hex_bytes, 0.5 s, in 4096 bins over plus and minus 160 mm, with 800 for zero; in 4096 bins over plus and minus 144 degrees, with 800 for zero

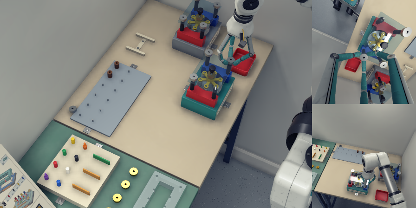R 299 1291 1172, -3 100 3, -85 -4 52, 21, tips 0 -16 199, 14 8 199, -15 9 199. Base. Camera 1439, 3 80 60, 100 -4 0

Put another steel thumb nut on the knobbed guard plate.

8058068238037F882CF8780082E7EF7D87CB7EA8437E87E5800800800
